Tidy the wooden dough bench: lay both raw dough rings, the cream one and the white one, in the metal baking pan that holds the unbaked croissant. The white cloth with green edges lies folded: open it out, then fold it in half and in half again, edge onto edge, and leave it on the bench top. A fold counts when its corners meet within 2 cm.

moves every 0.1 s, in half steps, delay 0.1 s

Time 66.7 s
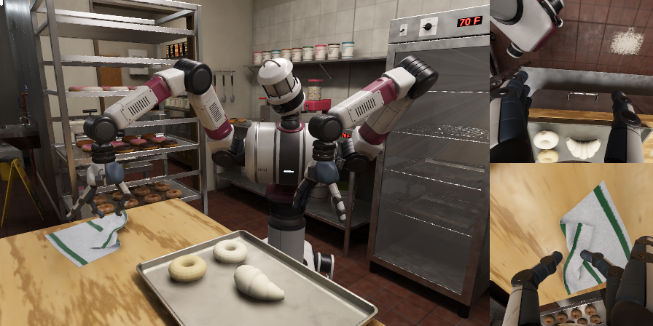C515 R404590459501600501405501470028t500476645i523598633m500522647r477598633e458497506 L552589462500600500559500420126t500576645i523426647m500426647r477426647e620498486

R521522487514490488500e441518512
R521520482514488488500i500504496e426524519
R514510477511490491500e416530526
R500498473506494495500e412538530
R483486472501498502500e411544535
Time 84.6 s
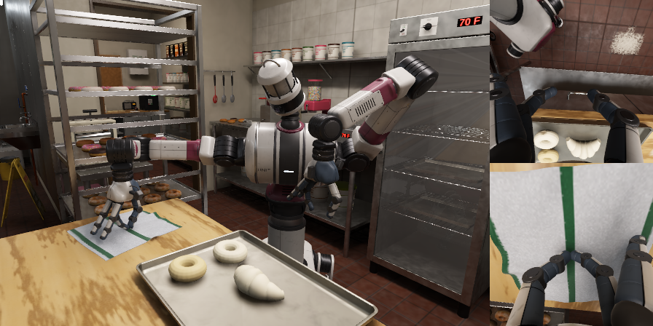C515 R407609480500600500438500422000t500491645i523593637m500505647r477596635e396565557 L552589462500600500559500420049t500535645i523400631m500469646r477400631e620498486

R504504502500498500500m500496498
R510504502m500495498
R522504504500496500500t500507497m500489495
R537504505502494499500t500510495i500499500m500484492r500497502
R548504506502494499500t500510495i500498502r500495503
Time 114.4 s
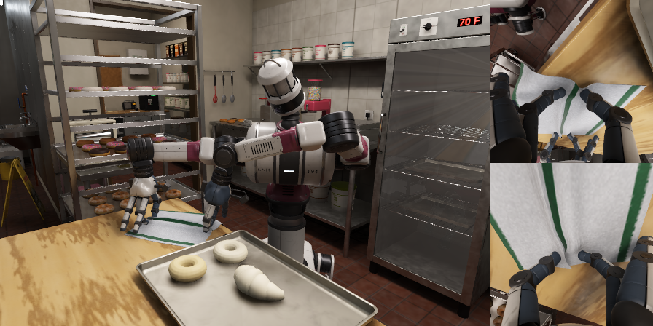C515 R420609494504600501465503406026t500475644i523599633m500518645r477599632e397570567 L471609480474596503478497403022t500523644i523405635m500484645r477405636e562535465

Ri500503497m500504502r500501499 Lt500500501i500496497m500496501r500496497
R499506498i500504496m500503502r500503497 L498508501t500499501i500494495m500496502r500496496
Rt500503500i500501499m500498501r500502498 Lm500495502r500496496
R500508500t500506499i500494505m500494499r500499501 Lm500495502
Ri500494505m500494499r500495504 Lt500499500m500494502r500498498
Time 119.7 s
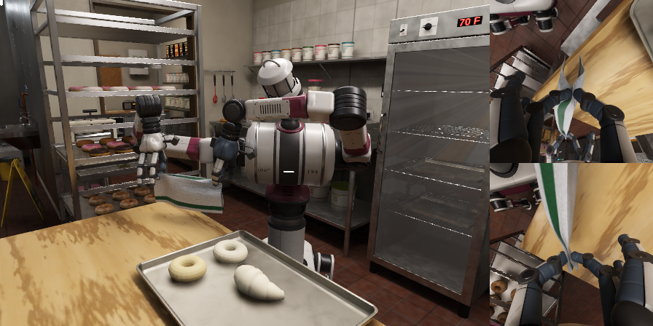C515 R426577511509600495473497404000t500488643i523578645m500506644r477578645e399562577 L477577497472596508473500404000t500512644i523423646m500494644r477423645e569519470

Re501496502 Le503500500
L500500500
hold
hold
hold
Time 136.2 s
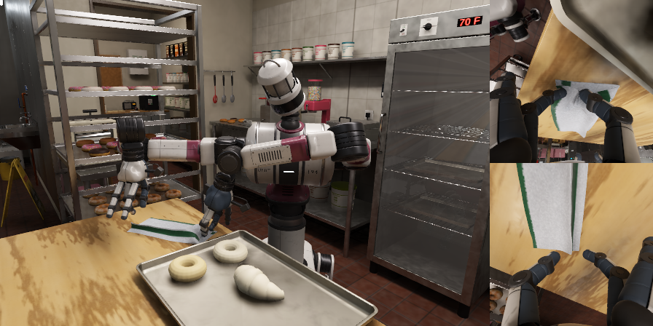C515 R417593479500600500474500403036t500473645i523602629m500526647r477602629e395564549 L471609472469595508461495408019t500522643i523411640m500485644r477411639e567540460

Lt500501501i500493495m500496502r500497498
L500502500498498501500i500493495r500496498
L500504500497496503500t500501501i500495496m500494502r500494495
L500504497t500504501i500492493m500491502r500492493
L496504493502500499500t500502501m500493502r500495496
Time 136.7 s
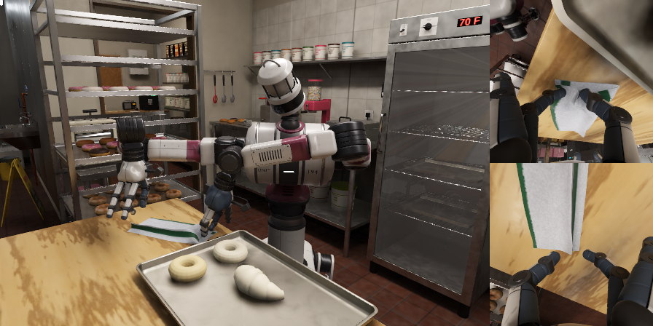C515 R417593479500600500474500403036t500473645i523602629m500526647r477602629e395564549 L471609472468594507462494408021t500523645i523405635m500484645r477404635e568540460

L494504487503502497500t500506500i500493494m500487502r500497497
L494504484t500501500i500496496m500490502
L495504486500502500500t500506500i500496496m500485502r500496496
L496504490500504500500t500502500i500499498m500490502r500494495
L496506493t500506500i500499499m500487501
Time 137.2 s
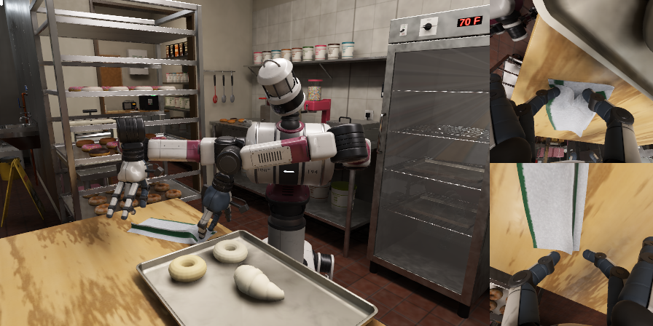C515 R417593479500600500474500403036t500473645i523602629m500526647r477602629e395564549 L470609469469595509461496408036t500527645i523398630m500473646r477404635e567542459

L496506495t500503500m500490501
L497504497500502500500t500506500m500487501
L497504497500504500500t500503500m500489501
L497504497t500506500m500487501
L497506497499504498500t500504500
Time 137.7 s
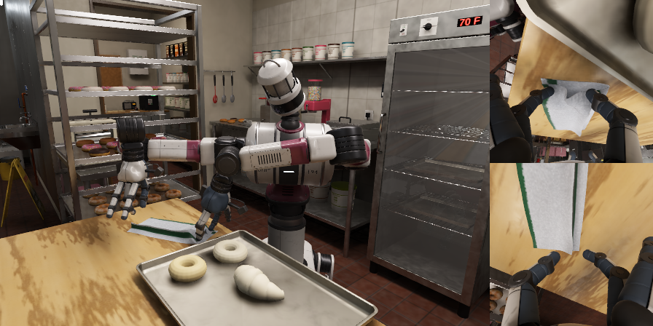C515 R417593479500600500474500403036t500473645i523602629m500526647r477602629e395564549 L469609468469594511459497409053t500534645i523397629m500463646r477398630e566543459

L497504497t500506500m500489501
L497504497t500504500
L497506497498502501500
Lt500498500m500499500
Lt500493499i500504503m500508499r500502502
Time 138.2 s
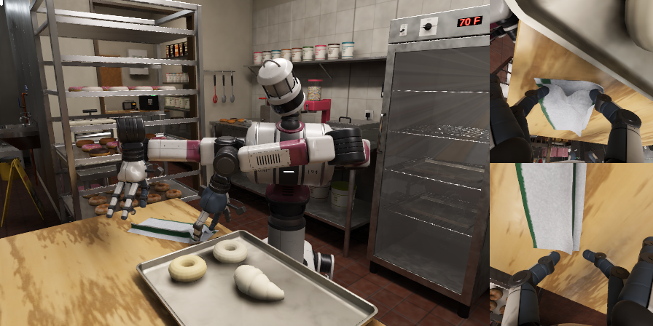C515 R417593479500600500474500403036t500473645i523602629m500526647r477602629e395564549 L469609467469595511457497410065t500539645i523397629m500456647r477398629e565544459

Li500506505m500511499r500505505
L500504500i500506505m500510500r500508506
Lt500505500i500498498m500502501r500500499
Li500495496r500495495
hold
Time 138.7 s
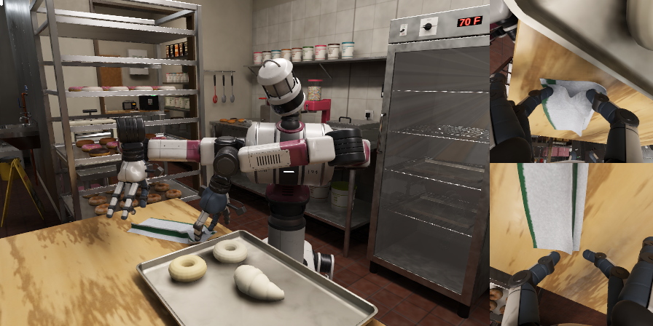C515 R417593479500600500474500403036t500473645i523602629m500526647r477602629e395564549 L469609467469594511457497410052t500533644i523402633m500463646r477404634e565544459

Lr500497498
L500506500502500499500m500498501
Lr500499500
L499504498
Lt500503500m500495501
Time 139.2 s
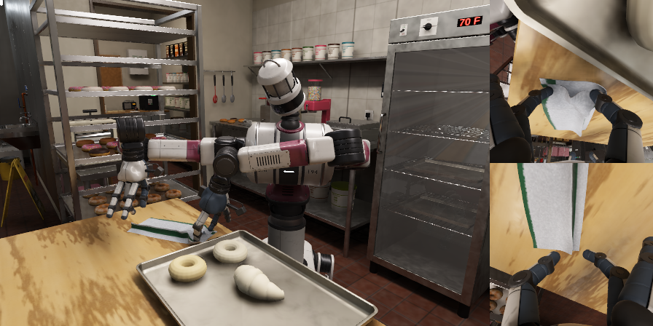C515 R417593479500600500474500403036t500473645i523602629m500526647r477602629e395564549 L469609467470595512457498410058t500539644i523397629m500463646r477397629e565544459

L499506498m500495501
L497506497500500500500t500503500m500494501
L497504497t500504500m500492501
L497506497m500492501
L498506494t500505501m500490501
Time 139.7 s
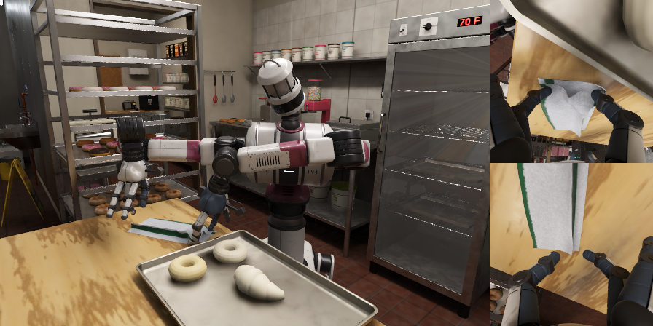C515 R417593479500600500474500403036t500473645i523602629m500526647r477602629e395564549 L468609466470595513457499410065t500542644i523397629m500459647r477398630e565545459

Lt500503501
L497506497t500506500m500488500
L496506495
L498506494t500509499m500486499
L498504494499500498500t500510499m500487499
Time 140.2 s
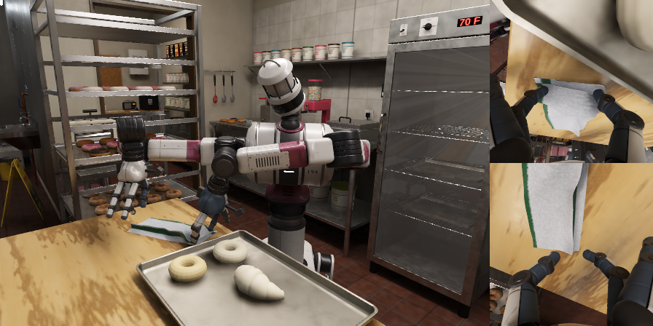C515 R417593479500600500474500403036t500473645i523602629m500526647r477602629e395564549 L468609465470594513457499410073t500545645i523397629m500454647r477398630e564545460

Lt500511500m500488499
Lt500505500
Lt500496501m500496500
Lt500491500i500502502m500508501r500501500
Lt500489500i500506505m500513501r500504504
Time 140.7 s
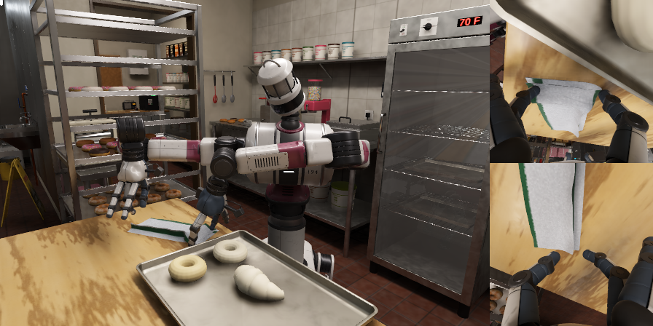C515 R417593479500600500474500403036t500473645i523602629m500526647r477602629e395564549 L467609464471595513457499410093t500553645i523397629m500442646r477398630e564546460

Lr500506505
Li500506505r500506504
L499504498t500498500i500506505r500505504
Li500506505m500505501r500506504
R500502500500498500500t500505500m500495500 Lt500498500i500506504m500505501r500506504
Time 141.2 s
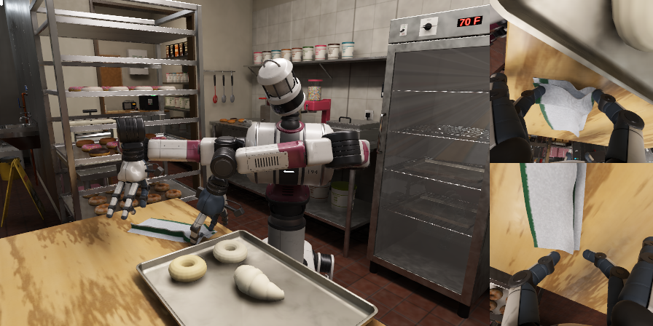C515 R417593479500600500474500403036t500473645i523602629m500526647r477602629e395564549 L467609464471595513457499410075t500543645i523404635m500451646r477406636e564546460

R503502500500492500500t500506500 L500500500t500502500i500501500m500503500r500501501
R508502501500482500500m500495500 L503494500t500508500i500494495m500499500r500492494
R517502501500464500500t500506500m500495500 L506484500t500512500i500489492m500495500r500490492
R527504503500448500500t500506500m500495500 L511472501t500495500i500490492m500504500r500490492
R534506505500436500500t500506500m500495500 L523464501t500495500m500511500
